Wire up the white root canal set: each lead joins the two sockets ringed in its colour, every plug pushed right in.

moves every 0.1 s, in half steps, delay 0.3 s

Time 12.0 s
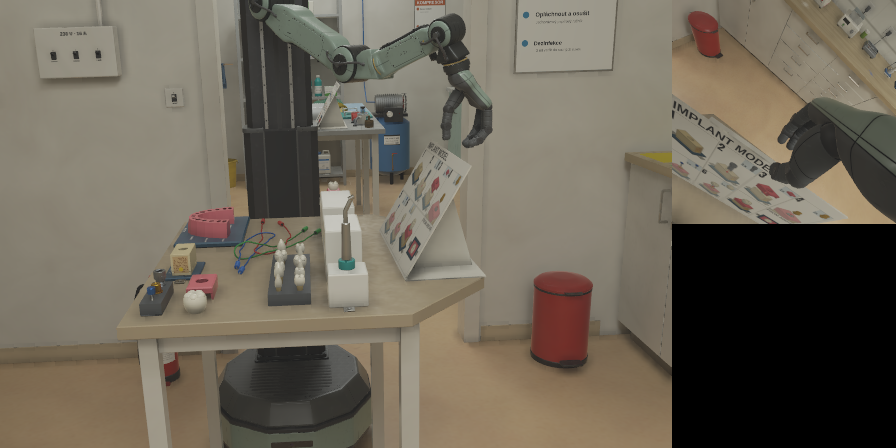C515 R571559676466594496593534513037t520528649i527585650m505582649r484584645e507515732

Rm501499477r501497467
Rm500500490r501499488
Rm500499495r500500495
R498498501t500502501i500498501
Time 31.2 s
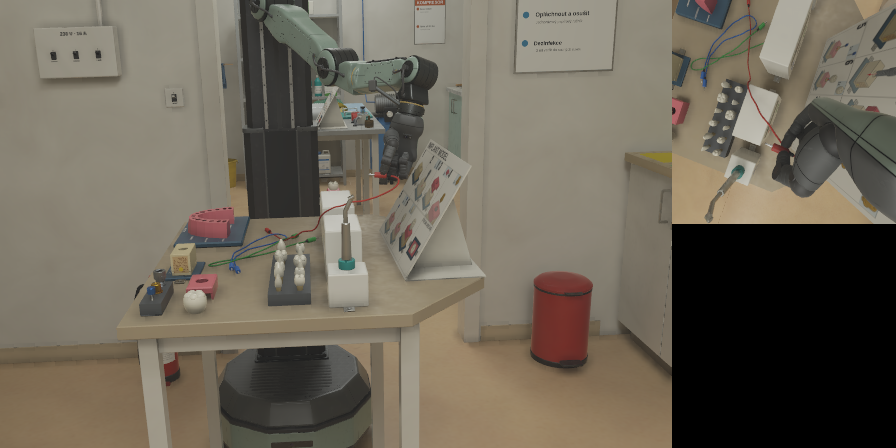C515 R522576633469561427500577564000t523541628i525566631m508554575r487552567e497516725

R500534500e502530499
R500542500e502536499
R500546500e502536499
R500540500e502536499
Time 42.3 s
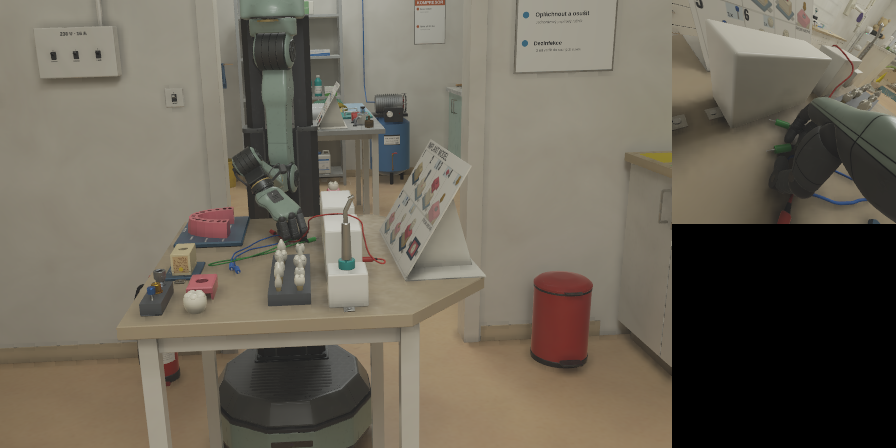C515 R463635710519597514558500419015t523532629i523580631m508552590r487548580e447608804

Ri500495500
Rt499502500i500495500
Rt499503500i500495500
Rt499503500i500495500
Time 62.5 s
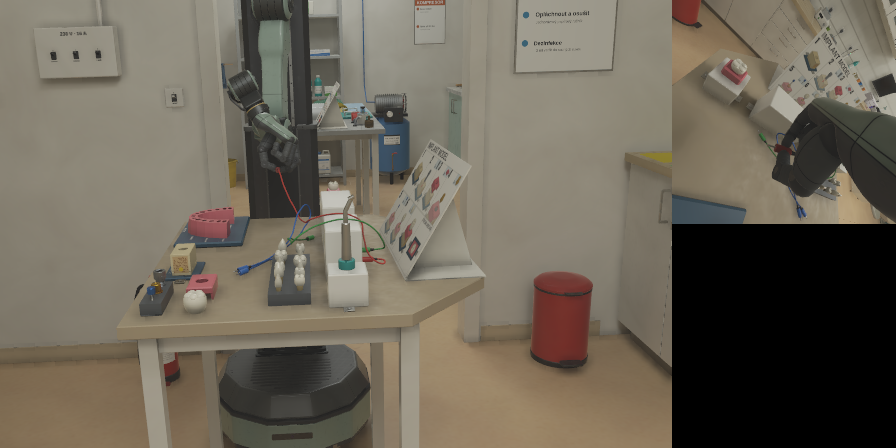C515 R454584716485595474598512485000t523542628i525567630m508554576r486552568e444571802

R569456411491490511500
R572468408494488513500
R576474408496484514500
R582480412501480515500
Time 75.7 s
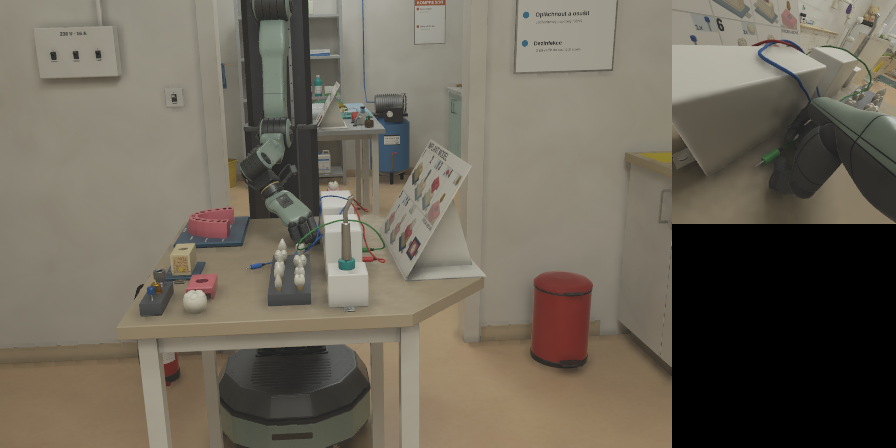C515 R474634699528595517553500415016t522531629i523582630m508552589r487548579e444570797

R487500506497484503500
R489500506497484503500
R490500508497482503500
R491500510497482503500
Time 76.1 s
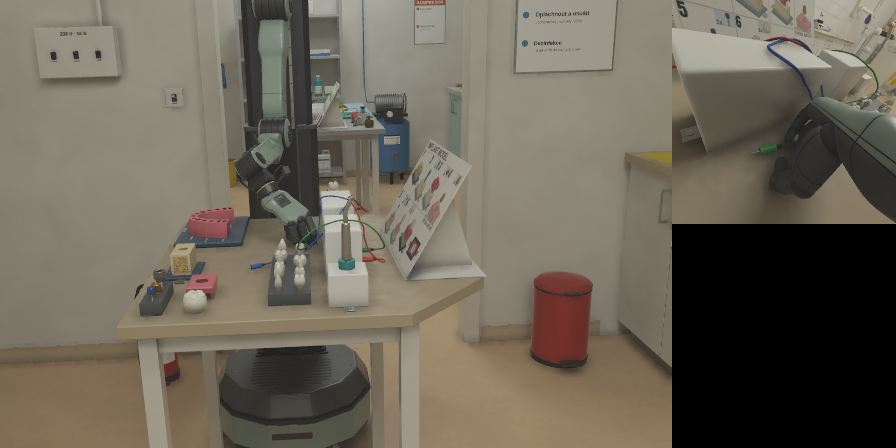C515 R470634700522596518564500423016t522531629i523582630m508552589r487548579e444570795

R491500511497484503500
R494502508499488503500
R496502506499490503500
R497500503
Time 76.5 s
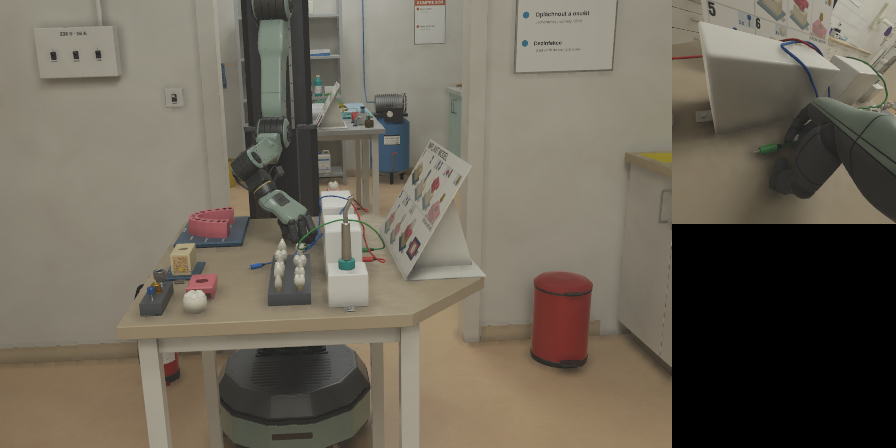C515 R468634702517597517573499432016t522531629i523582630m508552589r487548579e443569794

hold
hold
R503500501
R508498510500498500500
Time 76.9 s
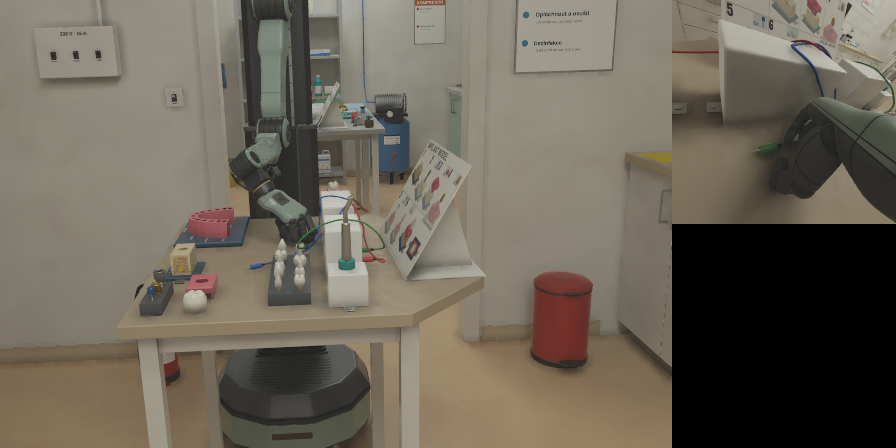C515 R466634703514598517578500438016t522531629i523582630m508552589r487548579e443569793

R510496518500496500500
R508498523500494500500
R504500524500494500500
R502504518
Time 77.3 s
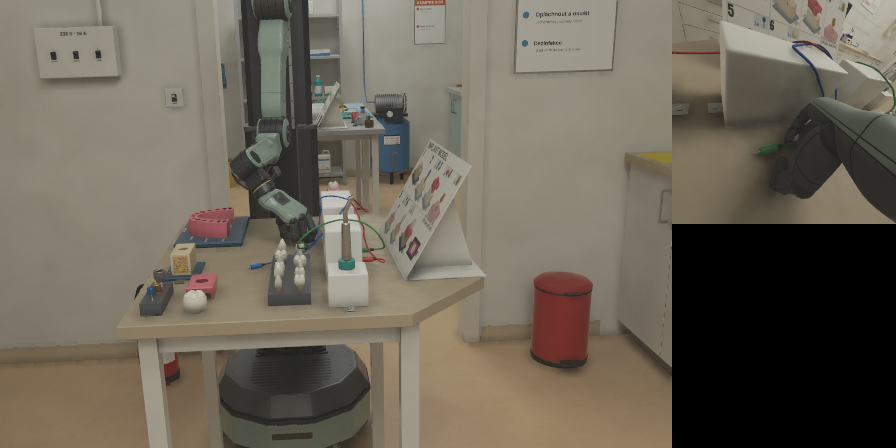C515 R467634704514598517578500438016t522531629i523582630m508552589r487548579e443569794

R499506511502498499500
R499504504
hold
R500502500
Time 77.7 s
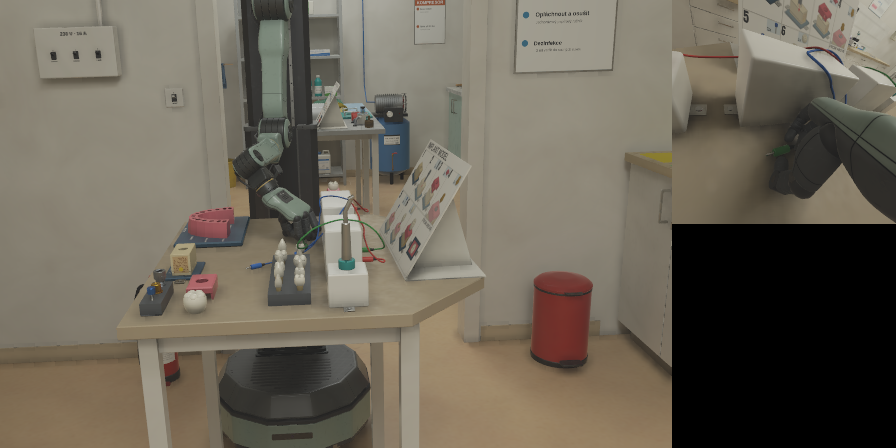C515 R468634709513598518581500441016t522531629i523582630m508552589r487548579e444570797

Ri500499500
Rt500501500i500498500
R500502500500494500500t500504500i500495500
R501502502500490500500
R501502502500492500500i500495500
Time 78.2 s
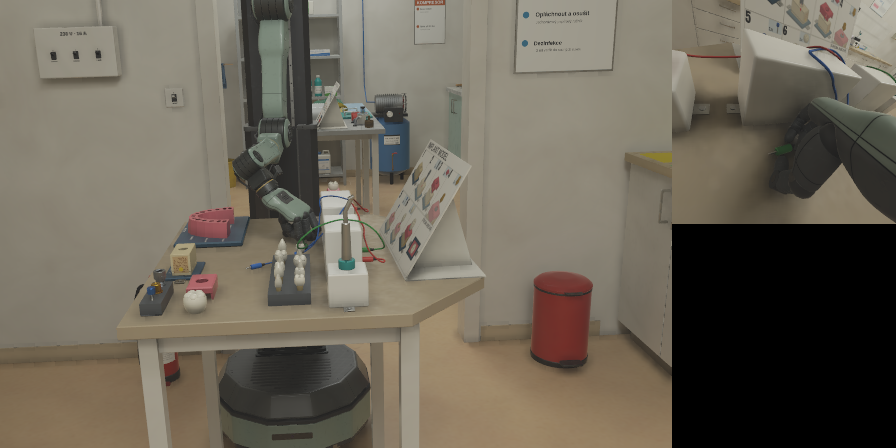C515 R468635709513597519581500441015t522532628i523581630m508552589r487548579e444570797

R501502502500494500500t500502500i501495500
R500502500500496500500i501495500
R498498501t500502500i501495500
R494484502496498501500t500503500i500495500
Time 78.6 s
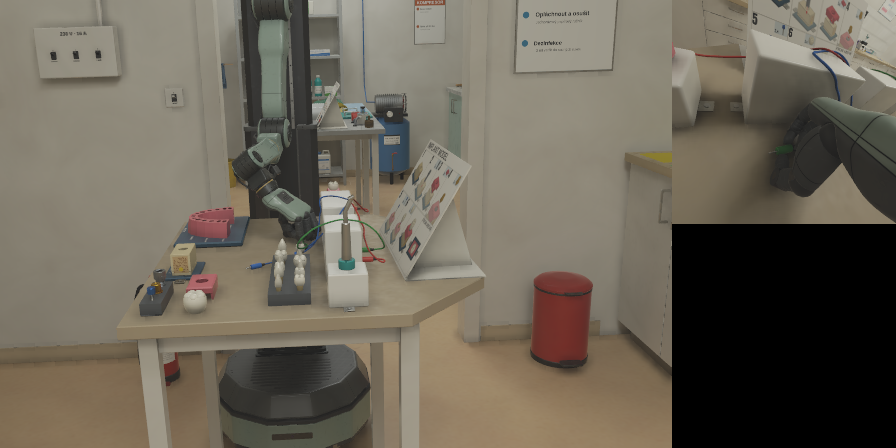C515 R468635710512597519584500446009t522536628i524576630m508552589r487548579e443570796

R488464502495496504500t500503500i500495500
R482442504491492505500t500503500i500495500
R480424505490490508500t500504500i500499500
R482402504486488509500t500499500i500499500
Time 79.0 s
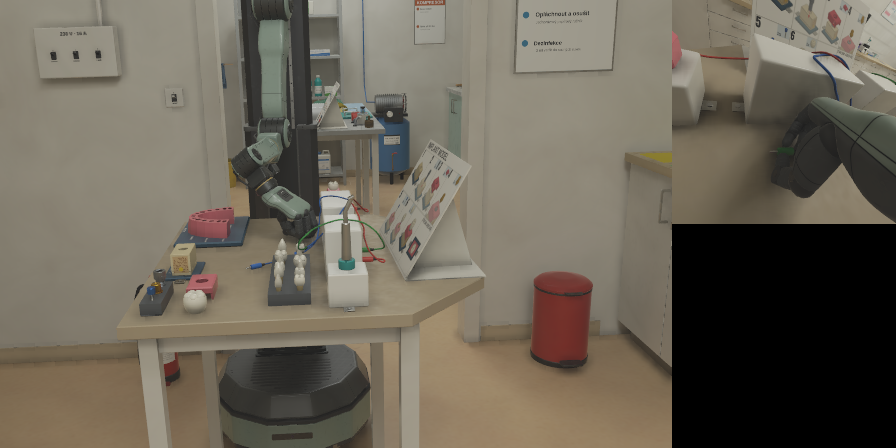C515 R467632710511598518585500448004t522538628i524570631m508552589r487548579e443570796

R490384501485484512500t500505497i501494496m500500499r500500499
R510378499483482512500t501510495i502488493m500500496r500500496
R531380498483480512500t502515493i503486491
R552386499483480512500m500500496r500500496
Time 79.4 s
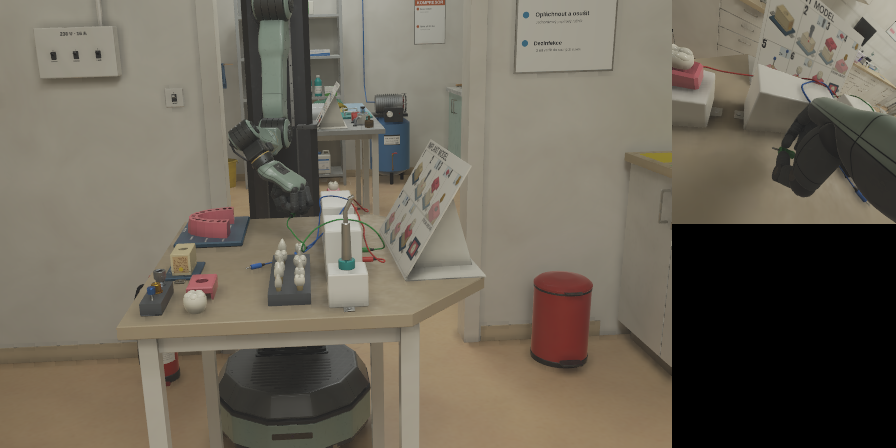C515 R463617711505599510589500454001t522540629i524568631m508552589r487548579e444570799

R570394499482478510500t502515493i503485491m500500496r500500497
R583404497482476508500m500500496r500500497
R594418491482472508500m500500496r500501497
R605458481486462513500m500500496r500501497
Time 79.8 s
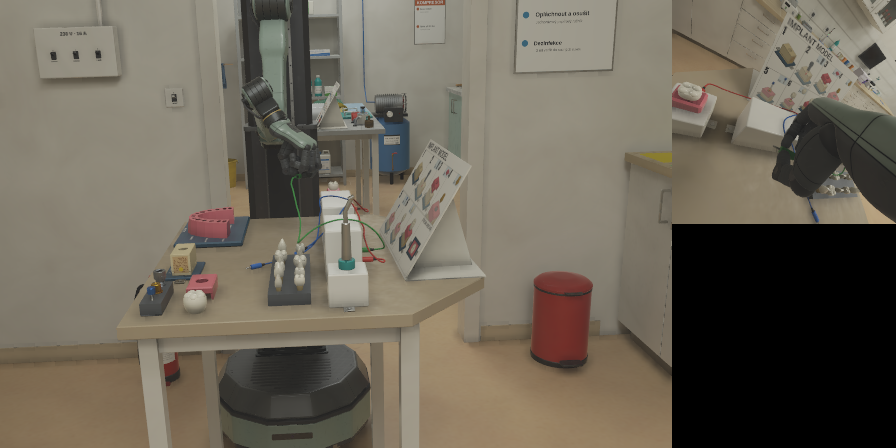C515 R471588710493600494595504469000t523542628i525566630m508552584r487548575e445570795

R610500470490450520500
R601538467496444525500m500501497r500501497
R587562470499442528500
R574574476500440532500
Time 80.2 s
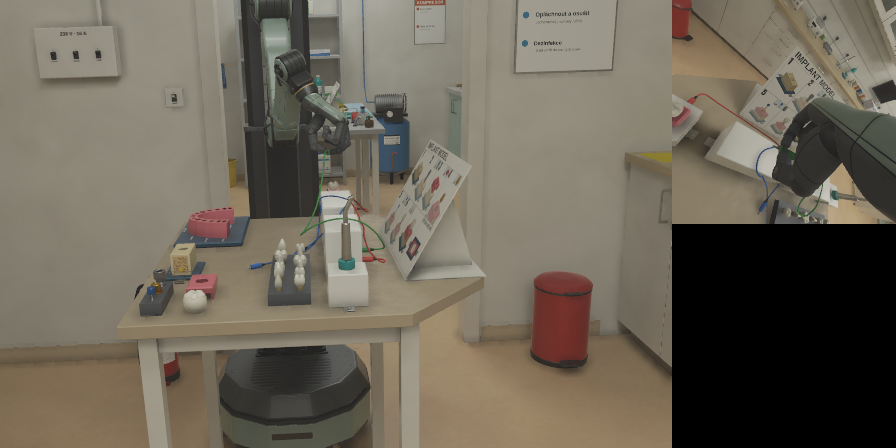C515 R492574706487597479599512493000t523542628i526566631m508552579r487549571e451567783

R563574487500436532500m500501499r500502499
R552570497500436532500
R544566504500436532500
R534562512498436532500
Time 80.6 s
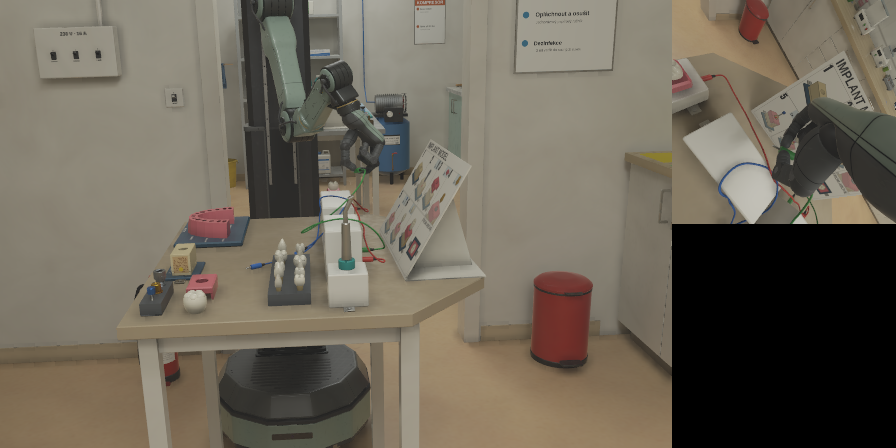C515 R510588699475592470586535536000t523542628i526566631m508553577r487550568e464561772

R525556517498438530500
R517548518502442529500
R509538514503448528500
R501534508505460526500
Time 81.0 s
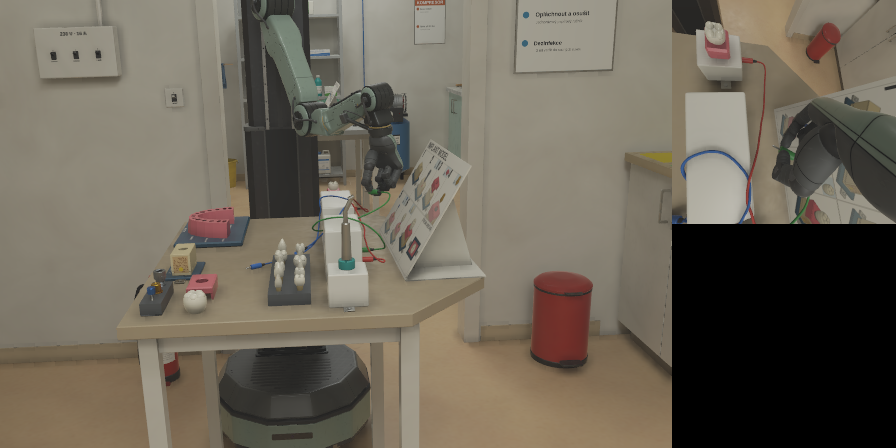C515 R518602700471585457547552571000t523542628i526566631m508554576r487552568e475556768

R497528503504472524500
R496520499504484518500
R494512502504492511500
R496506501
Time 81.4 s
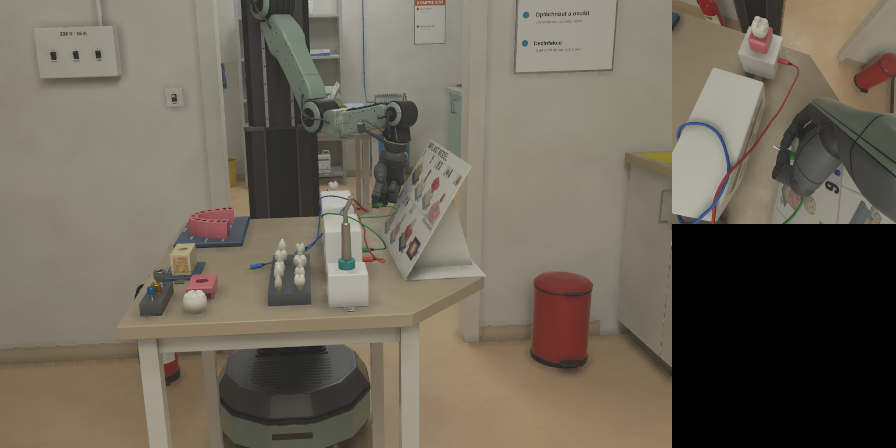C515 R520611702470580449508556583000t523542628i526566631m508554576r487552568e482554769

hold
R500498500500500500500
hold
R500500500
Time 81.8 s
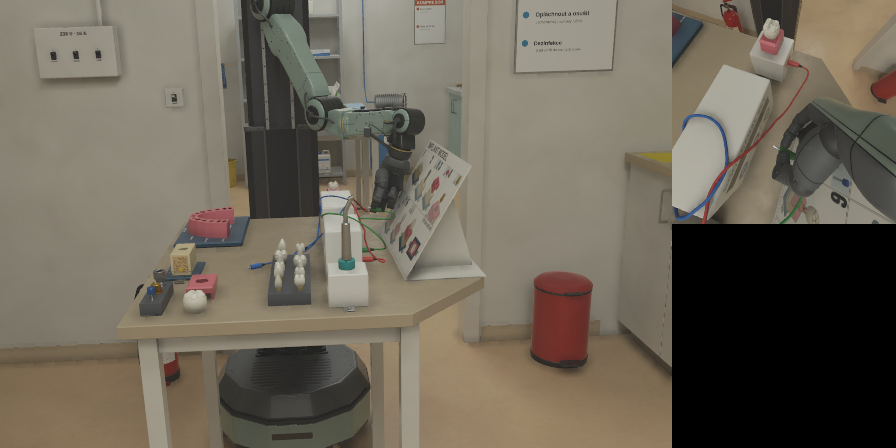C515 R519613702467579448499554584000t523542628i526566631m508554576r487552568e485552768

hold
hold
hold
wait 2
R499502503499498498500
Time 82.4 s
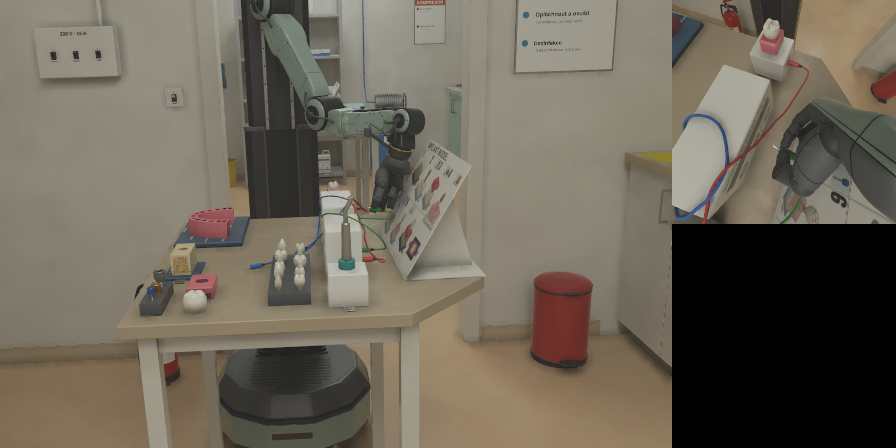C515 R519613702467579448499554584000t523542628i526566631m508554576r487552568e485552768

R494516513499494492500
R486530526501490485500
R480540539500488483500
R477542544500488481500
R477536544500488483500
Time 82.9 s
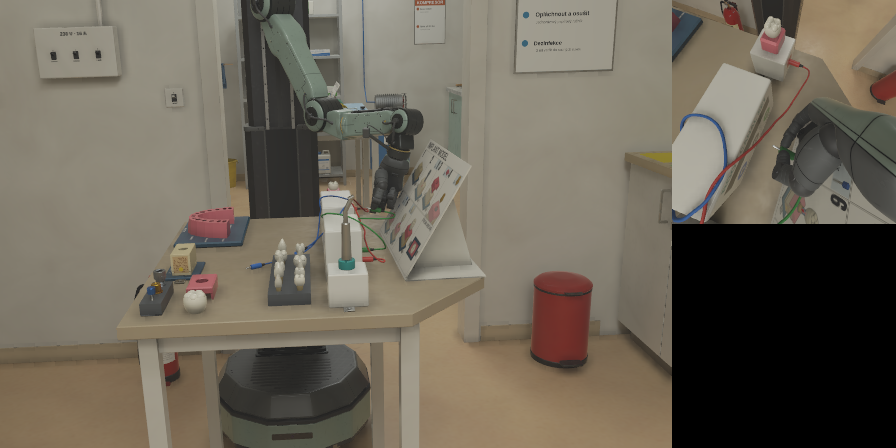C515 R519614703470580447498555584000t523542628i526566631m508554576r487552568e483554770

R478526539500492487500t501516492i502484490
R480516528500496494500
R482508515
R487504506
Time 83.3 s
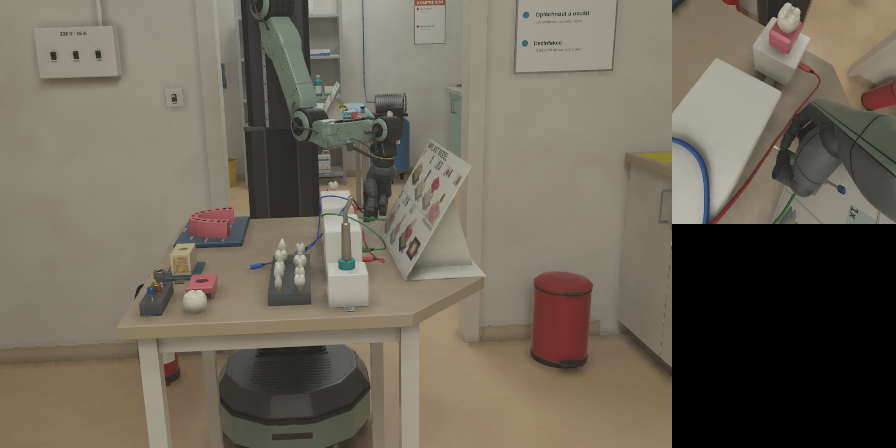C515 R515623712486583446498555584000t523542628i526566631m508554576r487552568e472563782

hold
hold
hold
hold
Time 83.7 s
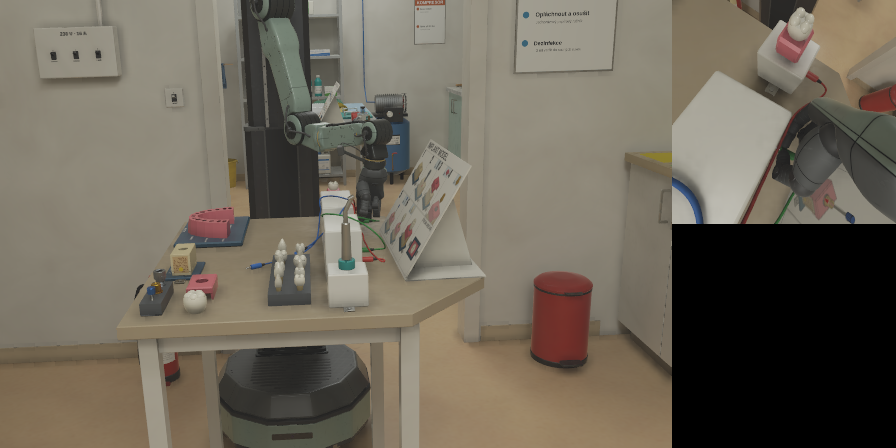C515 R511625716490583445498555584000t523542628i526566631m508554576r487552568e467566787

hold
R496500501
R492500501
R489498499
R487498500
R487500498501500502500
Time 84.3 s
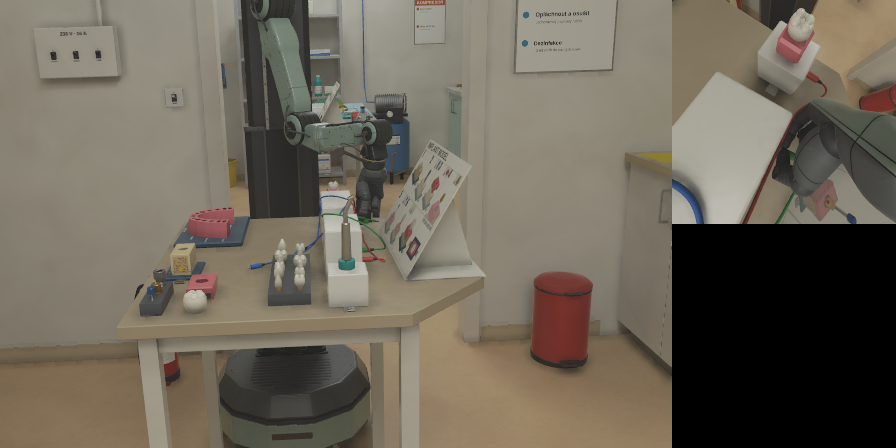C515 R511625716489583446498555584000t523542628i526566631m508554576r487552568e467566787

R487500498
hold
R496500499498500501500
hold
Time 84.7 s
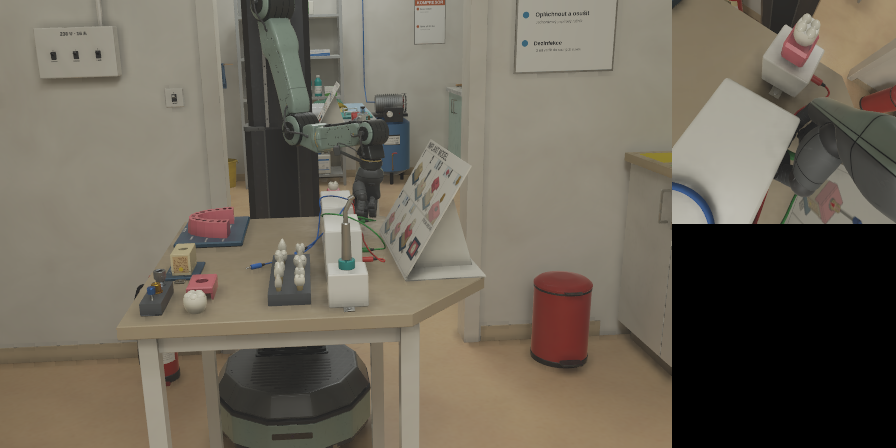C515 R508625716489583446498554584000t523542628i526566631m508554576r487552568e466566787

hold
R500500500500500500500t502516492
Rt501512494i501489493m500499503r500499502
Rt500502498i499500497m500500507r500497507
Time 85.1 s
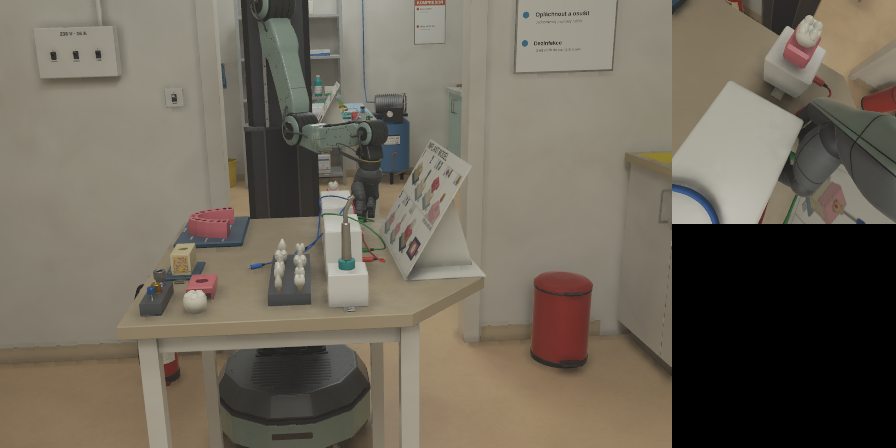C515 R507625716488583446498555584000t522542628i526566631m508554576r487552568e465566788

R503498501500500500500t500496500i498509499m500497510r500498508
R509500501499502504500t500495500i498510499m500499509r500499507
R515500501501506508500t499495501i498510501m500499505r500499506
R515500501501506508500t500497501i499506501m500500503
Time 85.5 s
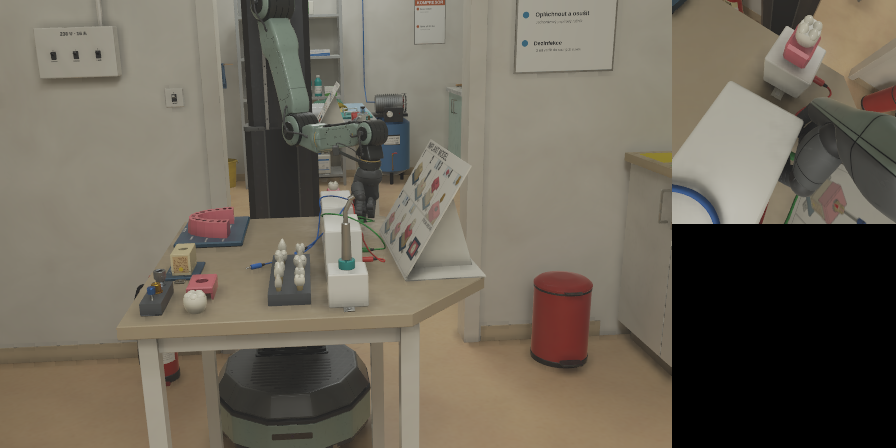C515 R507625716488583446498555584000t522542628i525566631m508553579r487550570e465566788

R513500500500506506500t500499500i499504500m500501502
R507500502i500499500
hold
Ri500497500
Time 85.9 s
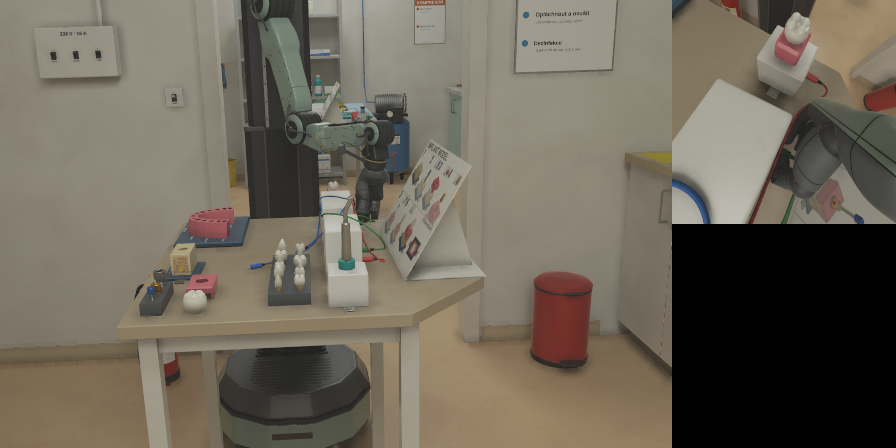C515 R510625716482582446499554584009t522537629i523578631m508552588r487548579e469565785

Rt500501500
hold
Rt500504500i501496500
Ri501495500
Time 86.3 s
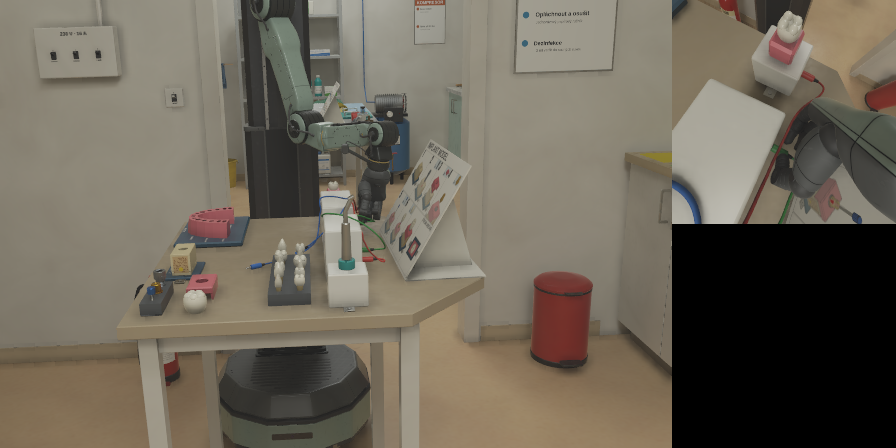C515 R510625717480582447499554584009t522536628i523576631m508553589r487548580e470564785

Ri501495500
Rt500497500i500495500
Ri500495500
Ri500495500
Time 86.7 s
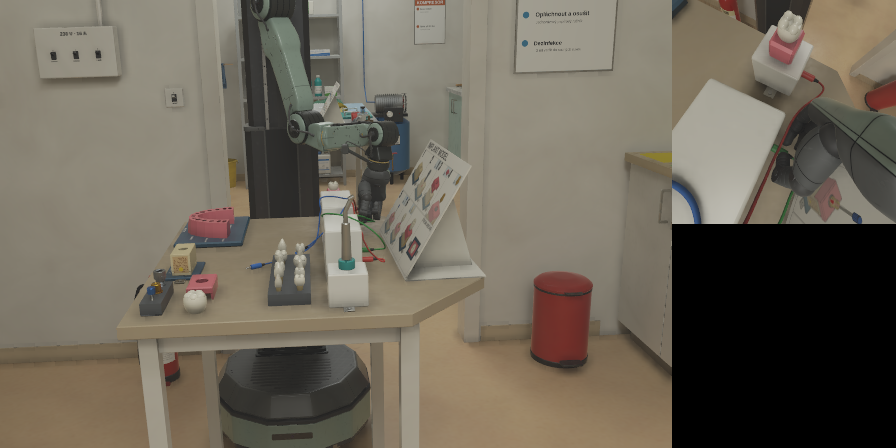C515 R511625717480582447499554584004t522539629i524572631m508553590r487548580e470564785

Ri501495500
Ri501495500
Ri501495499
Ri500499500
